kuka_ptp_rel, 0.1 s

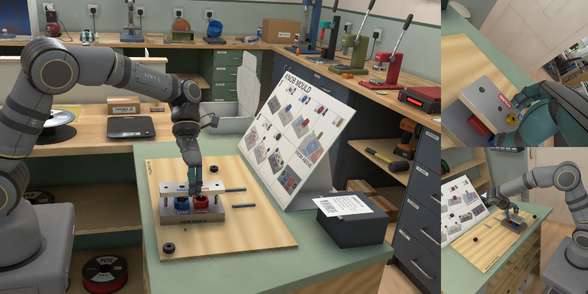R joints 1 21 24 95 -41 87 125, 459 27 946, -2 1 -100, -4 -100 0, 43, tips 13 12 105, 20 68 105, 5 68 105. Torso joints 473. Base. Camera 305 -785 1398, 24 89 -39, 97 -23 5

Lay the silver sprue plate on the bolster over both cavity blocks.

PTP_REL {A1 -0.01, A2 0.25, A3 -0.12, A4 0.50, A5 -0.14, A6 -0.62, A7 0.40}
GRIP(28.4)
